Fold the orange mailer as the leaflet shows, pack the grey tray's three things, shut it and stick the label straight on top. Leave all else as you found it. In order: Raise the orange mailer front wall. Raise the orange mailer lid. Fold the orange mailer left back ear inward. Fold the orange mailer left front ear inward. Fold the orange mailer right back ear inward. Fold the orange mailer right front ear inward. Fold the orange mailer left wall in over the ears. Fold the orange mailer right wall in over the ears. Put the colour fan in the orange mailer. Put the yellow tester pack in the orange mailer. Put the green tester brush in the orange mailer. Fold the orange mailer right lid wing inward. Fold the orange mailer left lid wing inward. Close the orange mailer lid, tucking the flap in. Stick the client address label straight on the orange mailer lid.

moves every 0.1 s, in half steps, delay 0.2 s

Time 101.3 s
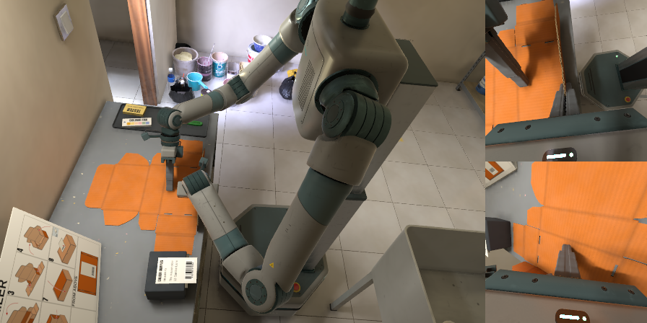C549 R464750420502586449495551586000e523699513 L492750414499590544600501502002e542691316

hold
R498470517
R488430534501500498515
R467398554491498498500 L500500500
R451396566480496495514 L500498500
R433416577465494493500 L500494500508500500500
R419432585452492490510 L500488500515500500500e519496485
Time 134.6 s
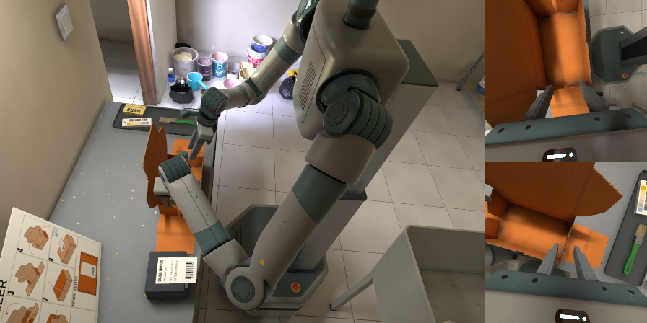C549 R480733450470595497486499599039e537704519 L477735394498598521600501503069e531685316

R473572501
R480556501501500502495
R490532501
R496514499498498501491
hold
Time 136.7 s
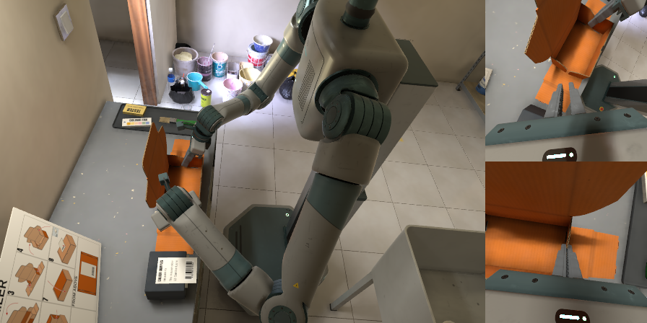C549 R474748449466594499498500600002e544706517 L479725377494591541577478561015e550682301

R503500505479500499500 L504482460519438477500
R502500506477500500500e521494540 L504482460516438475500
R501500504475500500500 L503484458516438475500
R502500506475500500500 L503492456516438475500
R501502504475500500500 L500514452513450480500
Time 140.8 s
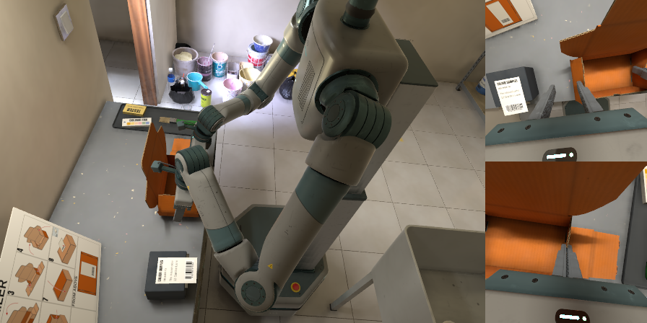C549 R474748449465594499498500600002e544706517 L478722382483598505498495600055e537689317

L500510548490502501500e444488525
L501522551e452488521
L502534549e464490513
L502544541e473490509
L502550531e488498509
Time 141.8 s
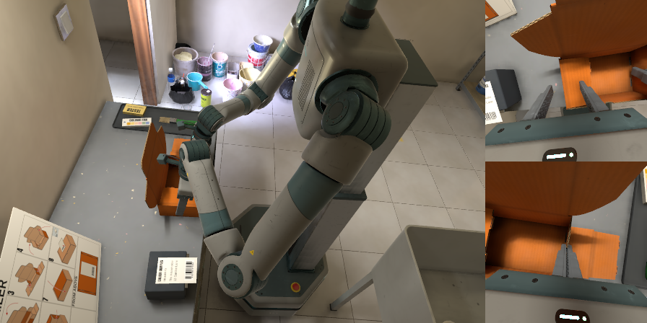C549 R474748449465594499498500600002e544706517 L478735396483598500498500600068e527688322

L506540498499500529500
L507538494498500533490
L506534490500500533500
L506528490499500529484
L504520493499500519500
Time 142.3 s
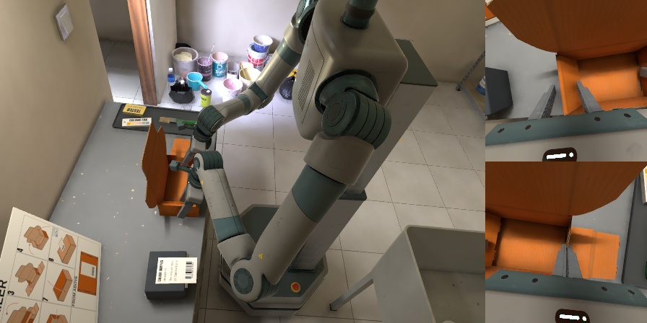C549 R474748449465594499498500600002e544706517 L478744396467594499498500600054e535691321

L503512495499500511500
hold
hold
hold
L501502496498500499482
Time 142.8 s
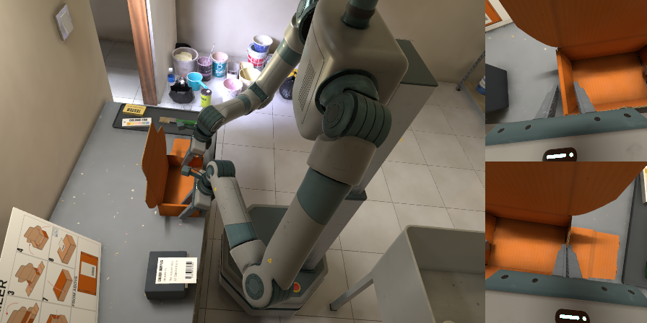C549 R474748449465594499498500600002e544706517 L479747395456590500498499600038e542693318

hold
hold
hold
hold
L500504494496500499497
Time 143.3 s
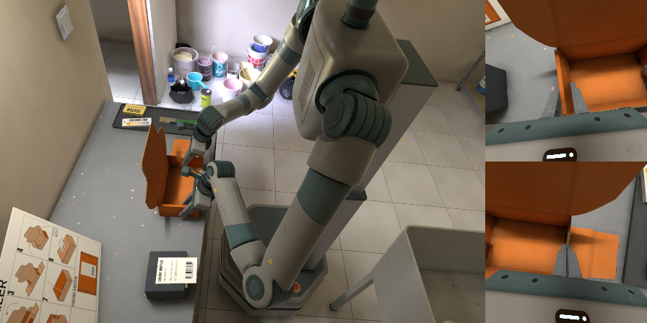C549 R474748449465594499498500600002e544707517 L479747396456590501498498600023e543692318

L500504494496500499490
L501504496496500499490
L499504498496500501491
L499504498496500501491
L501510502496500501495
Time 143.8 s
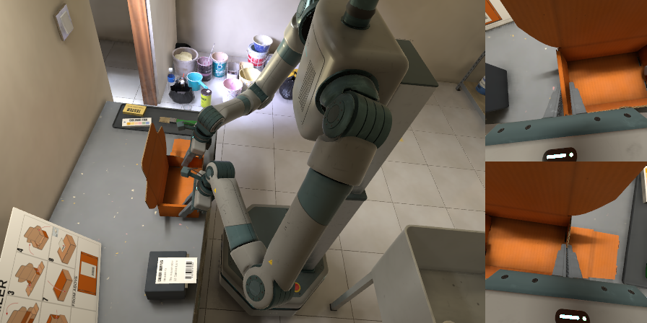C549 R474748449465594499498500600002e544706517 L479747395456590500498499600014e543692318

L501518502498500499495
L501528504
L501538504
L501542504
hold
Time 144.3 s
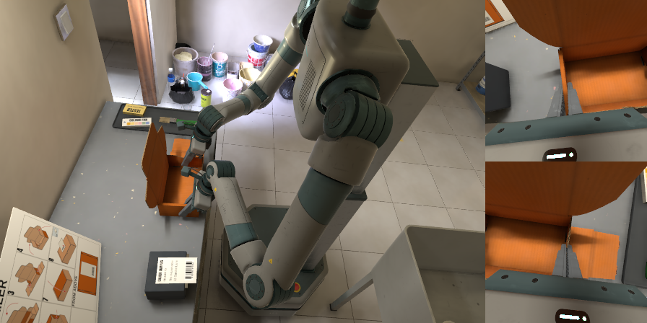C549 R474748449465594499498500600002e544706517 L479747394456590499498500600008e542692318

L501534504
L501520504e501500498
L501514504
L501512504
hold
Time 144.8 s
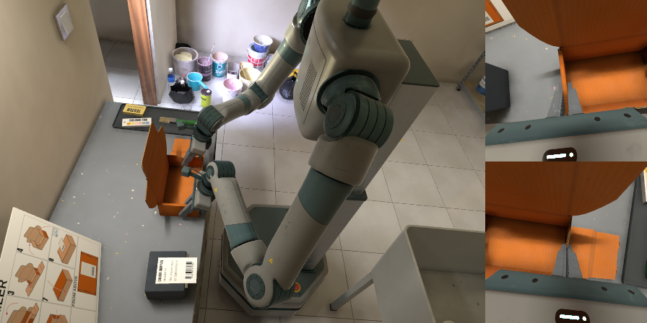C549 R474748449465594499498500600002e544706517 L479747394456590498498501600009e542693318

hold
R501500502500500500500
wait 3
R501500502500500500522
hold
hold
R500498500
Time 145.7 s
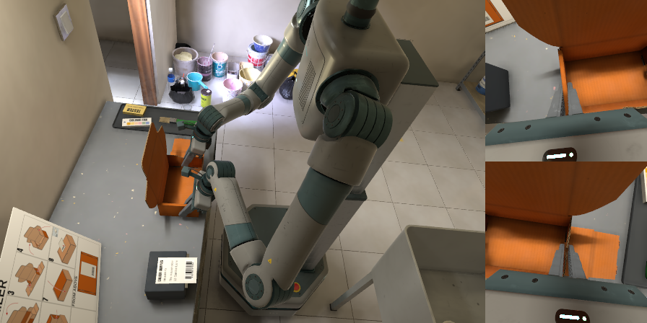C549 R474748449465594499498500600024e544706517 L479747395456590499498501600009e542692318

R502496499
R513468501
R526432504499500498496
R531408515491496496500
R527408532477492491494
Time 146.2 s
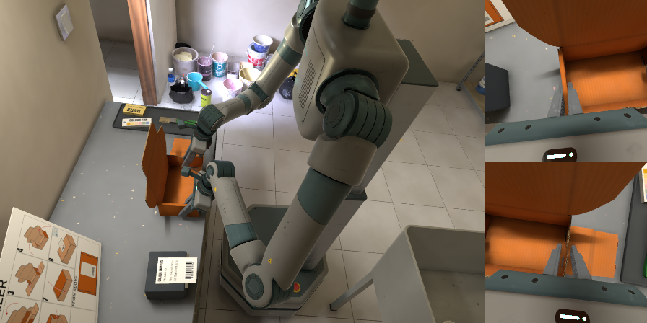C549 R475745450465594499498500600022e544706517 L479747395456590498498501600009e542692318

R516428560461488485500 L501512502504500499500
R505450581445486479500 L501512502508500500500
R496474602439488479500 L501512502512500499500
R493492616437494481486 L501512502514500498500
R493506624442502484500 L502512501514500498500
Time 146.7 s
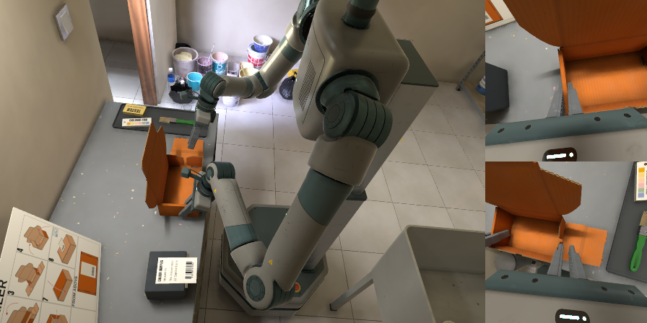C549 R479729460475593474492525596014e547703530 L479747394456590501498498600009e543692317

R491514624445506487500 L502510501515500500500
R489530608458506490500 L502512501515500500500
R487546586472504495500 L502510501514500498500
R493544551 L502510501512500499500
R496528526496502499500
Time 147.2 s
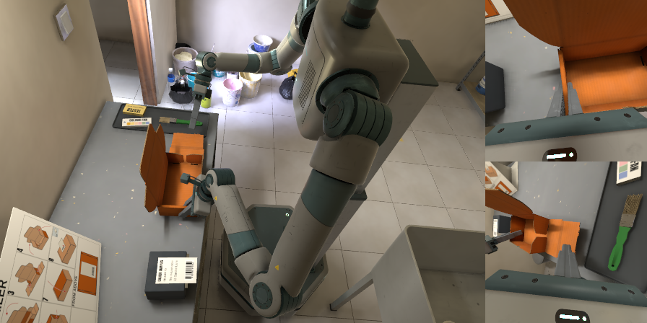C549 R477732485484578439497561579000e564691557 L479747394456589509497489599009e546690313

R500508506
hold
hold
hold
hold
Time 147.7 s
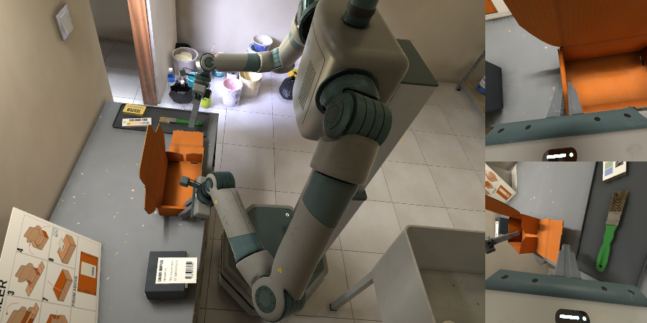C549 R476737490484575436499564577000e567690559 L479747394456589512497485599009e547689310

hold
R504498499
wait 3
R501516487
R502534475
R502542467
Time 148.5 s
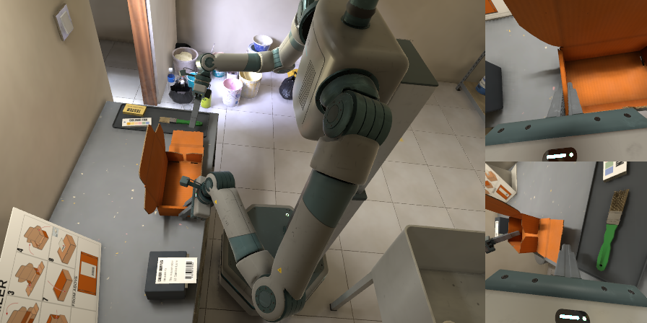C549 R476737490484576436498564577000e568690559 L479747394456589512497485599009e547689310

R500534469
R502506477
R500478485
R501458487e494500500 L503512503498502499500
R500452484 L501512504494502500500
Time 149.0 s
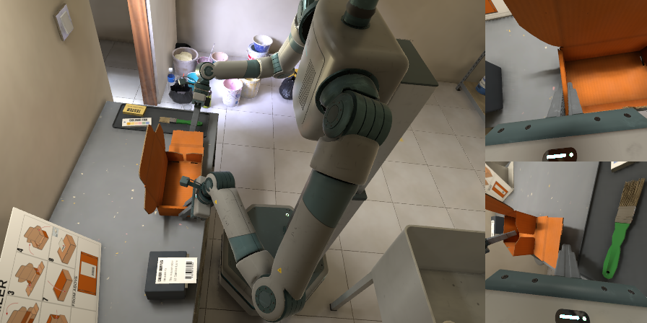C549 R476743485485576436499564577000e567693554 L479747394456589512497485599009e547689310

R500454477508500500500 L501512504489502499500
R501458471519500501500 L501512504489502499500
R502464468527500501500 L503512503489502499500
R501468465529500501500 L503512503489502499500
R501474465529500501500 L503512503489502499500
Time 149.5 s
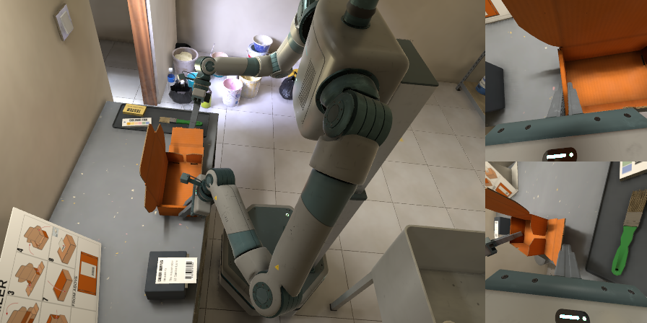C549 R476734481484578440498560580000e564693554 L479747394456589507497490600009e546690313

R501476465529500501518 L503512503489500499500
R501478465531500500500 L502512501491500498500
R503476462535500501526 L502512501
R502472458540500502500
R502470458544500501520e394502433
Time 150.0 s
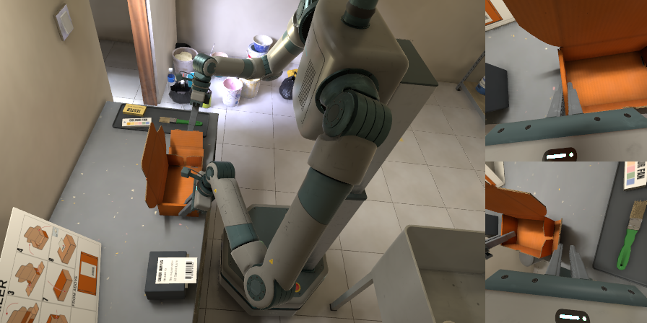C549 R477729474484590459498541591018e552695549 L479747395456590499497499600009e543692318

R501472456544500501500e383490433
R500474459541500500500e385480439
R501482471527500501500e420484455
R500490485515500500500e459490476
hold
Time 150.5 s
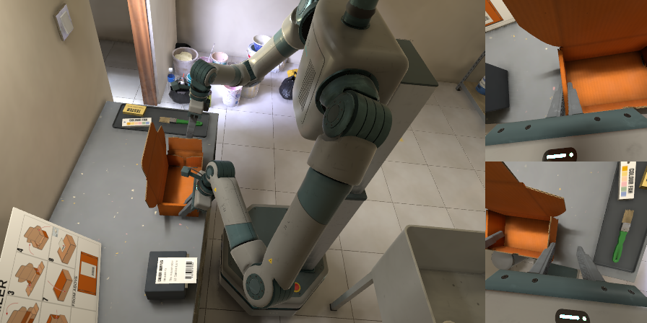C549 R477723464483598488498511599055e530695535 L479747395456590499497500600009e543693318

hold
hold
R502500483504500501511e478496485
R502502467510500499513e451482480
R502510452e440476476
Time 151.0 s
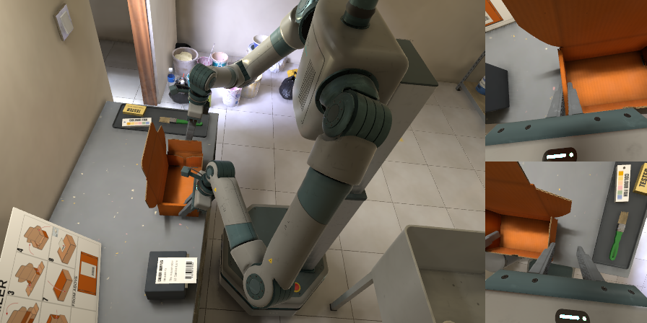C549 R477722463483598495498505600060e524693532 L479747395456590499497500600009e543693318

R501520450506500500500e449476480
R502534454e464482489
R502544460e474484494
R502550468e478484502
R502554477e483486505
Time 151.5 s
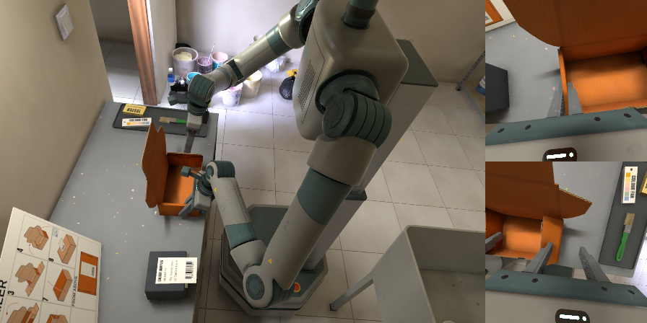C549 R477725454482598500498499600068e515690528 L479747395456590499497500600009e543693318

R502550483e492494502
R500546485e503504497
R501542489498500509500e517512502
R503542497499500519496
R505540505499500527500
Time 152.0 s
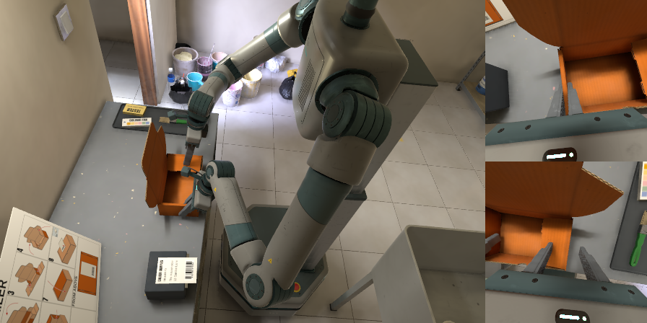C549 R477736449482598500498499600068e512688528 L479747395456590499497500600009e543693318

R504538509500500531490
R504534509500500533500
R504528509499498529484 L502512499498500501500
R504520507499498521500
R502514506
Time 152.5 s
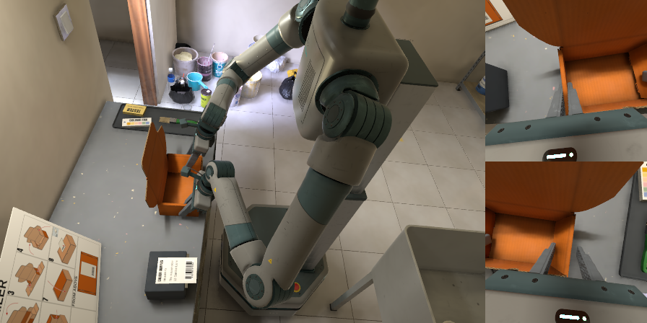C549 R477744449465594499499500600054e520692531 L479747395456590499498500600009e543693318

L502512499500500500500
hold
hold
R502502506502502499482
R502502506
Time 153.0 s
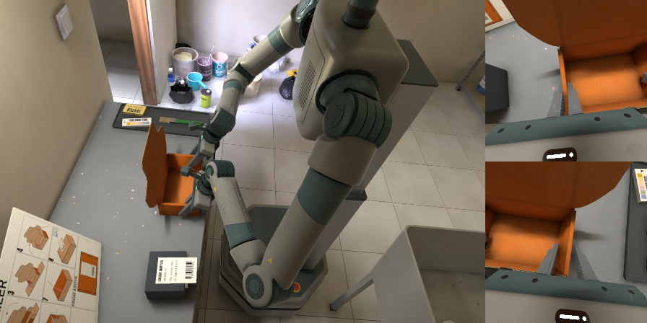C549 R478747449456590498497501600038e524693533 L479747395456590499498500600009e542693319

hold
hold
R500504506506500498490
R500504506506500498490
R501506504506500500491
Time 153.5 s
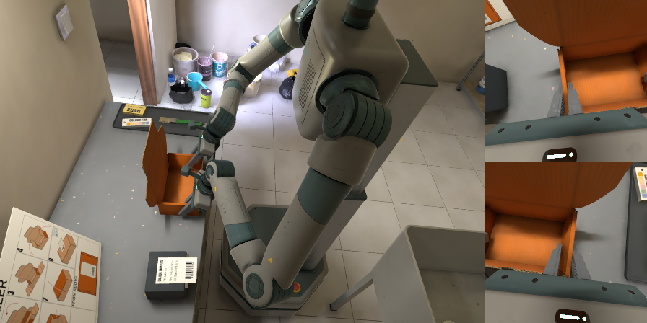C549 R478747449456590497498502600020e525693534 L479747395456590499498500600009e542693319

R501514502504500501491
R499524498502500499494
R501534496502500499495
R501542496
R501544496
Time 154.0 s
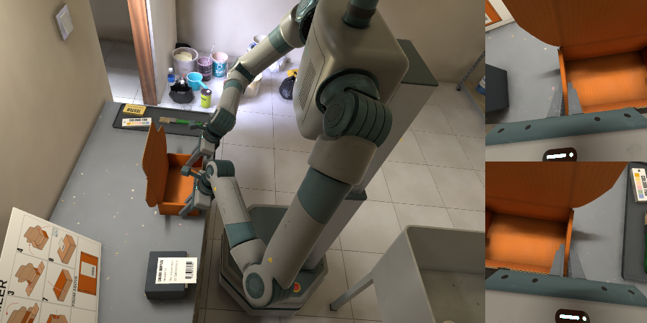C549 R478747450456590499498501600009e525693533 L479747395456590499498500600009e542693319

R501540496499500498495
R501526496e500502500
R501516496
R501512496
hold
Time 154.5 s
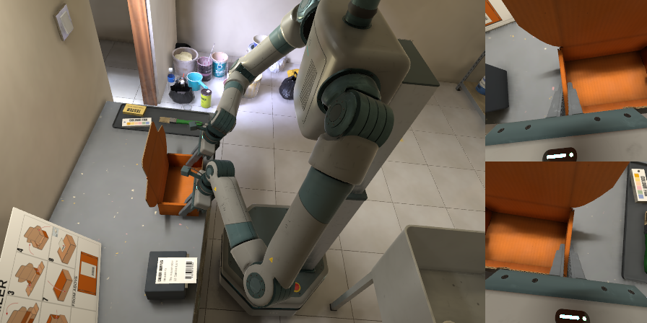C549 R478747450455590499498500600009e524693533 L479747395456590499498500600009e542693319

hold
R501512496499500498500
hold
hold
R499500498500500500500 L499500498
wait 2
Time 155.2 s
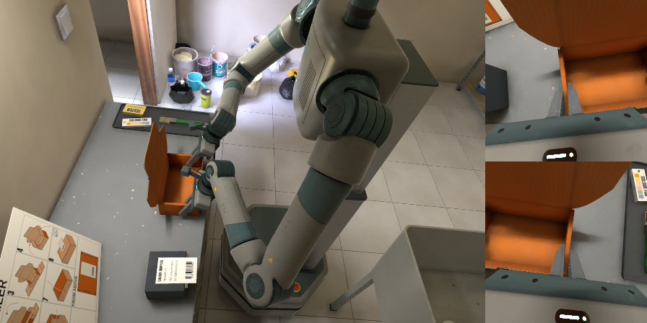C549 R478747450456590499498500600009e524693533 L479747395456590499498500600009e542693319

hold
hold
L502500501
R502498501 L502498501
hold
hold
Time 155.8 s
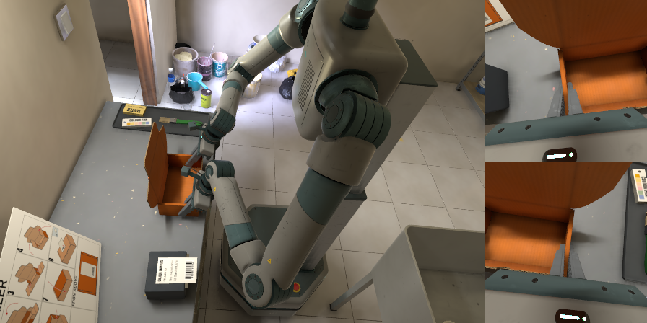C549 R478747450456590499498500600009e524693533 L478747395456590499498500600009e542693319

hold
R500498500500500500517 L500498500500500500517
hold
R502500499
L502500499
R502498499 L502498499
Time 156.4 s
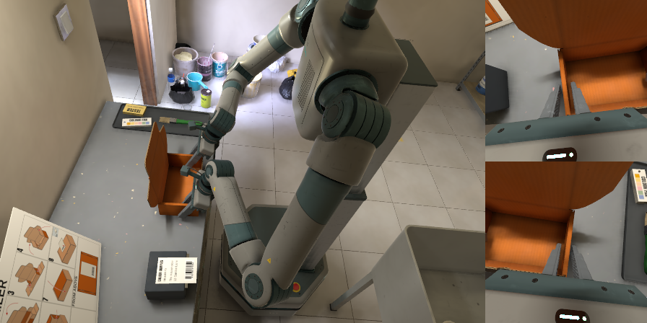C549 R478747450456590499498500600026e524693533 L478747395456590499498500600026e542693319

R502476499500500494500 L502476499499500496500
R499446498501500487500 L502446499499500490500
R498420501501500479500 L499418496501500481500
R497408505501500473500e440470485 L498408494501500473500
R497424513501500471500e447468493 L497426488500500469500
R497454519501500471500e459472500 L499456482500500469500
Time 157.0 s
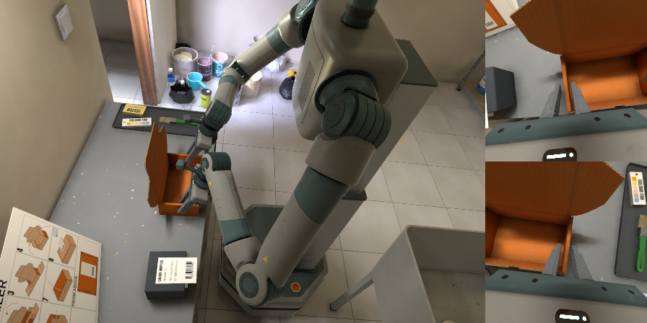C549 R477738450463593499498500600026e520691532 L478738395463593499498500600026e538691319

R499494521502500475500 L502494483499500473500
R502524514501500481500 L503522487499500482500
R503536505501500487500 L503534495499500488500
R502534501 L501532498
R502522501 L502522499
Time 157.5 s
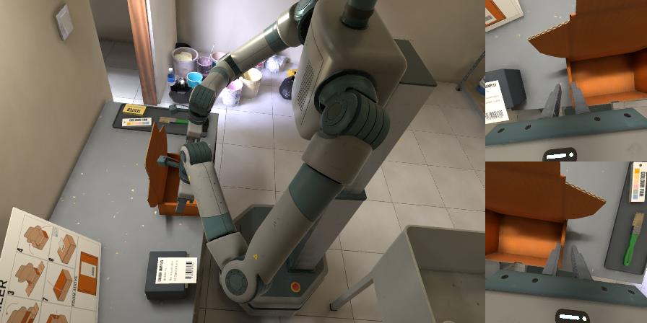C549 R477733453481598500498500600026e513686532 L478733391481598499498500600026e529688320

hold
hold
R501520504502500499500
hold
R501516504502500499506 L501518498498500501500
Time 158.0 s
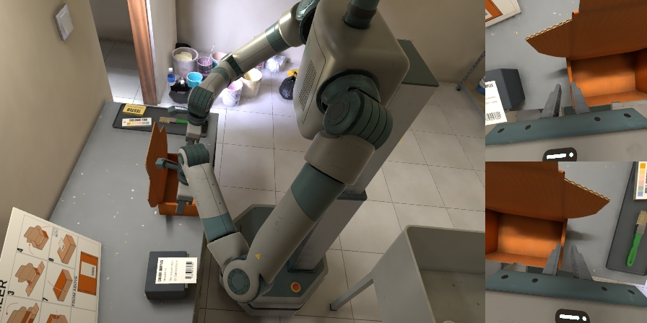C549 R477734453483598499498501600026e514687532 L478734392483599500498499600026e530688320

R501490512504492499500 L501490498498502501500
R501456518504482499516e471466522 L499454498498504501503e474476488
R499444537506462498500e463442547 L495430495505520505500e472454462
R498454556506444498513e471430572 L491424490513538511500e486438431
R500480572507432496500e489430585 L490440484521552515500
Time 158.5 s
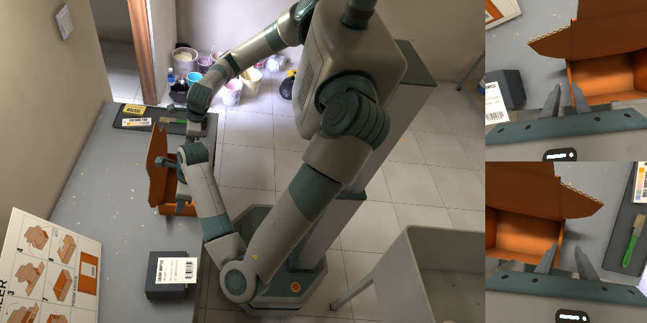C549 R476731455484599499491500600045e512685534 L477730391483599501500499600029e528687319

R499494575507428494513 L487452483523558517504
R495498576507426494500 L485460483523560517500
R489502575507426494514 L485464483523562517503
R478504576507426494500 L485464483525562516500
R466506577507426494512 L487464483525562516500
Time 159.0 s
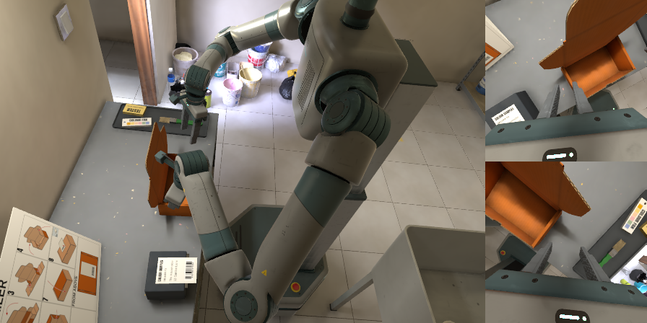C549 R475727470488599496443496582084e509670551 L474719388477595523539487591036e530674302

R445510574507428494500 L487462483525560516500
R423516570507432494508 L490462484525560516504
R400518561505440495500 L489460482525560516500
R386522552505446497508 L489460480523560517500
R378522546503452497500 L489460480523560517500
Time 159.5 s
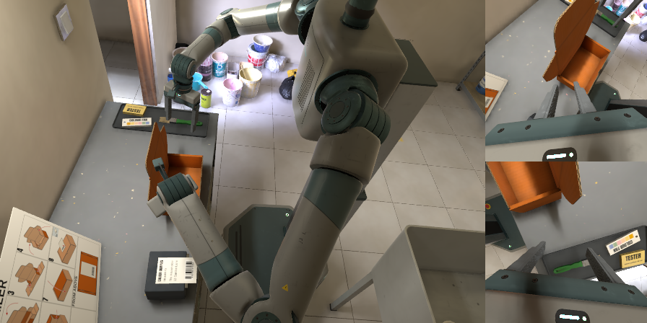C549 R464729486495600496409497541105e509658562 L471711385484585549577480560040e537660288

R377524542504456499507 L487460481523560517504
R377522542504456499500 L475458482525560516500
R375524543504456499508 L459456484522556515500
R375524543504456499500 L440460493518540512500
R376524540504458499500 L423466499510522508500
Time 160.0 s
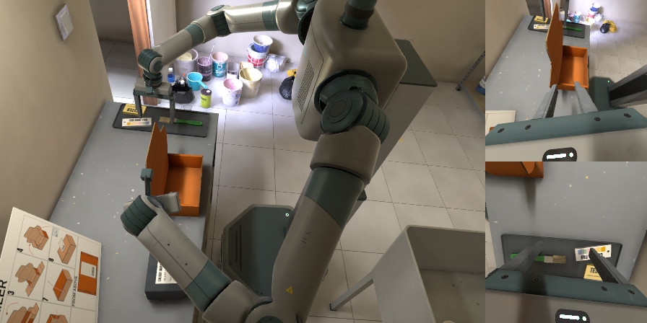C549 R437735496499600498400499506128e500653556 L467702380501574567597484517044e537654285

R411516529504468501500 L439478503503508503500
R453506516 L466488505
hold
hold
hold
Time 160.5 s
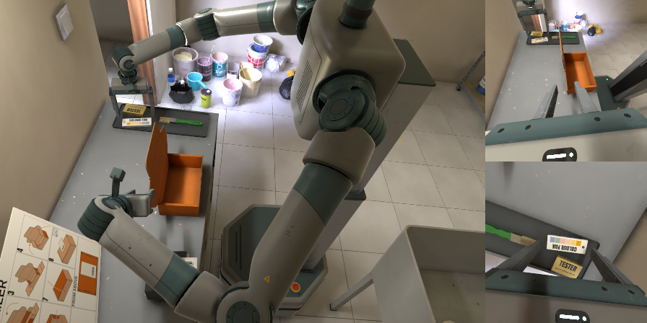C549 R417739503501600500402501482128e489651544 L455697380508570571599487502044e525655292

hold
hold
R500500500 L500500500
R500500500 L502500499
L502500499
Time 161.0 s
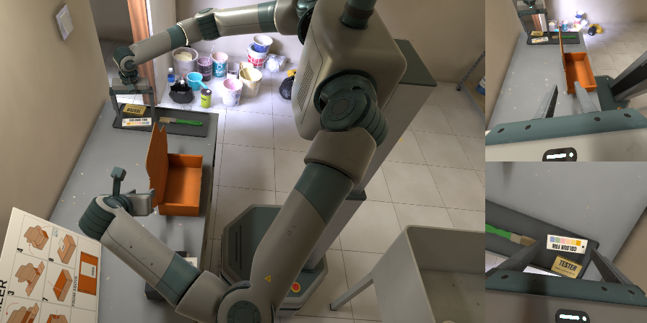C549 R417739503500600500402500482128e489651544 L455697380508570571599487502044e525655292

hold
hold
R499526502 L504520524
R497550503 L507542544501500502500
R499556502 L512560561
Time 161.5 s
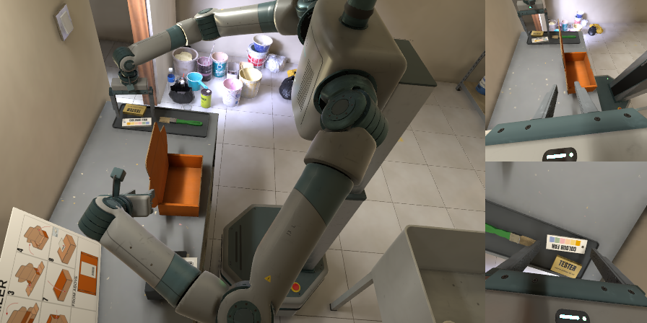C549 R416739503500600500402500482128e489651543 L455697379507570571599487502044e525656292

R498544501 L511562565499500504500
R500532500 L513562565
R502526499 L512560563499500504496
R504516501 L510550553
L507538542
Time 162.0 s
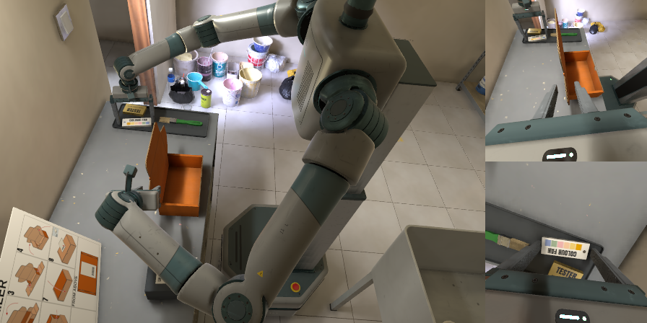C549 R416749503500600500402500482128e489655539 L456710392506570571599489502044e524663297

L504520524
L503508510
hold
R502500499500500500476 L502500501500500500484
hold
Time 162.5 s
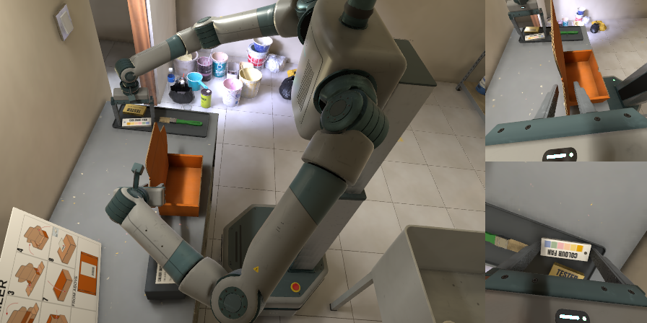C549 R416751503500600500402500482128e489656538 L457717399506571571599490502040e523668302

hold
L502498499
L502498499500500500476
hold
hold
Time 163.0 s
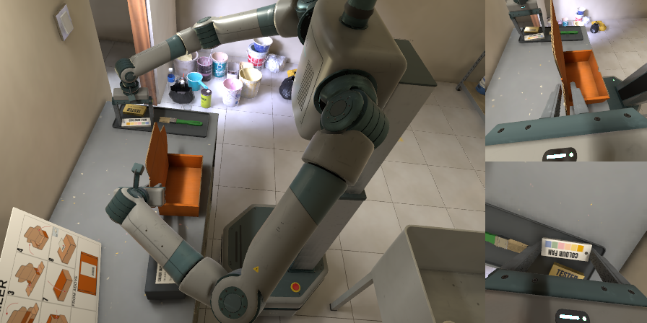C549 R416751503500600500402500482119e489656538 L457717399506571571599490502009e523668302

hold
R502496499
R502486499e491488498
R502470501
R501448502
R502438501
R502450501 L502500499
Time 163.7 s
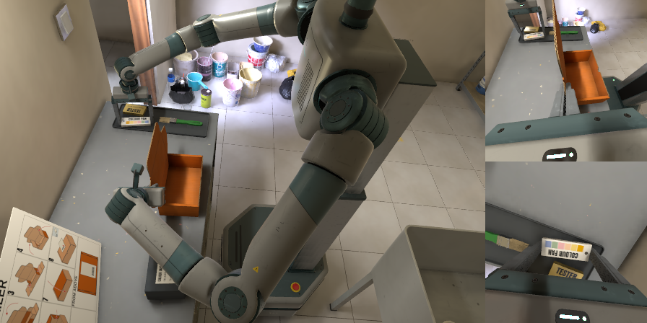C549 R416748503500600500402500482119e489655539 L457717399506571571599489502002e523668302

hold
hold
hold
hold
hold
R502496499
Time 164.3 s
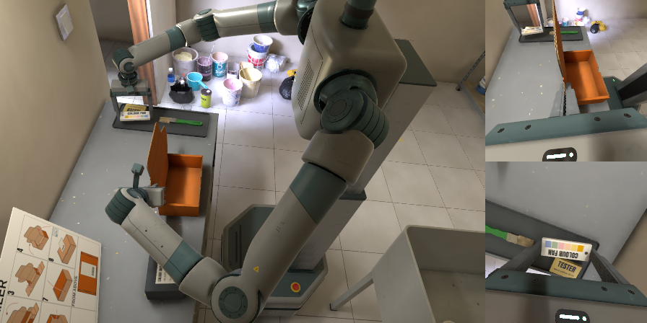C549 R416741503500600500402500482119e489651542 L457717399506570571599489502002e523668302

R504494499
hold
hold
hold
R548488485500524500500
R595478467500546500500
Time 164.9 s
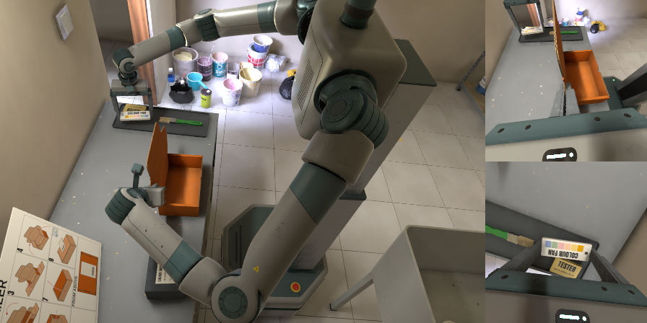C549 R416741503500600500402500482119e489651542 L457717399506570571599489502002e523668302

R631472456500562500500
R641468453499568498500
R642468451499570498500
R640470449499570498500e542518535
R640470449499570498500
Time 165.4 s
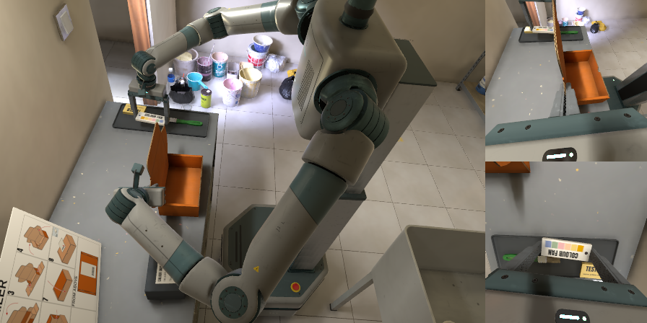C549 R437736495499600500402499519119e497653552 L457717399506571571599490502002e523668302

R639470445499570498500
R632472435499570498500
R621474417499572498500
R594480391498570499500
R566484371499566498500
